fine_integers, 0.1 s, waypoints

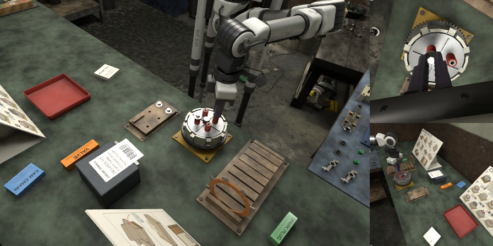R 687 92 124, 0 0 -100, 94 33 0, 11. Base. Camera 1192 152 610, -64 -20 -74, -36 93 7
68688,9234,12355,18183,25603,27,1076,0,0,0

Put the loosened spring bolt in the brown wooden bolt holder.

68672,9260,12297,17445,26110,2,0,-25,16,2
